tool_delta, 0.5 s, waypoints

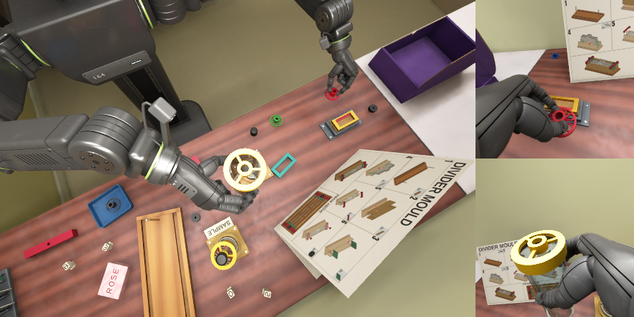R 3 353 69, 74 59 32, 39 0 -92, 47, tips 13 9 105, 20 69 105, 5 69 105, -8 36 47, -18 35 43. L 289 572 383, -19 89 -41, -91 0 42, 5, tips 13 -27 104, 13 -52 105, 5 -37 54, -8 -35 49, -18 -33 44. Base. Camera 696, -2 96 28, 100 2 0

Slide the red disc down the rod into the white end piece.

R500500500500500500485t503532493i498484497m500485497r500499500l500500500 L625543474493500513495t501488496i502511496m500499499r500499498l500499499 B500500500
